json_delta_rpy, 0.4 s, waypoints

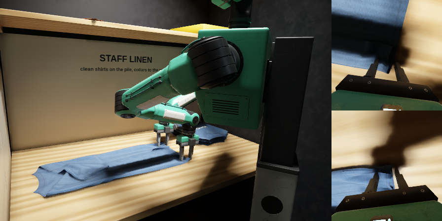R 479 -299 16, 3 5 -100, -51 -86 -6, 47. L 285 -181 15, 3 5 -100, -51 -86 -6, 47. Base. Camera -87 849 493, 42 -88 -21, -90 -44 4

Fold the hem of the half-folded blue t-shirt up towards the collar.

{"right": {"position": {"x": 0.8, "y": 0.3, "z": -2.8}, "rotation": {"roll": 0.2, "pitch": -0.1, "yaw": 0.0}, "grip": 0.37}, "left": {"position": {"x": 0.1, "y": 1.0, "z": -2.0}, "rotation": {"roll": 0.1, "pitch": 0.0, "yaw": 0.0}, "grip": 0.37}, "base": {"forward": 0.0, "left": 0.1, "turn_left": 0.0}}
